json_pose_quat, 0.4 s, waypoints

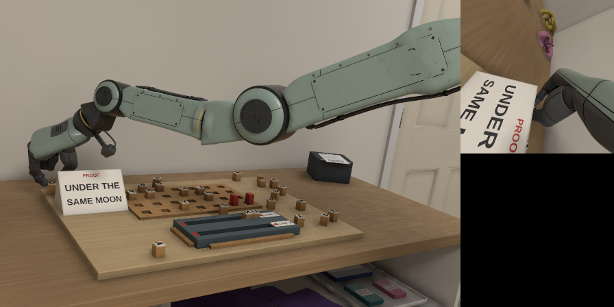R 856 354 49, 46 -19 -87, 37 93 0, 4, tips 19 39 148, 21 71 150, 8 53 88, -13 49 78. Camera -211 729 398, 75 -62 -22, -61 -78 12
{"arm": {"position": [0.856, 0.354, 0.049], "rotation": [0.253, 0.183, 0.949, -0.051], "gripper": 0.004, "thumb": [0.019, 0.039, 0.148], "index": [0.021, 0.071, 0.150], "middle": [0.008, 0.053, 0.088], "ring": [-0.013, 0.049, 0.078]}}

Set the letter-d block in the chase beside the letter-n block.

{"arm": {"position": [0.838, 0.351, 0.106], "rotation": [0.253, 0.236, 0.936, -0.062], "gripper": 0.000, "thumb": [0.021, 0.049, 0.146], "index": [0.022, 0.062, 0.148], "middle": [0.008, 0.053, 0.081], "ring": [-0.013, 0.049, 0.074]}}
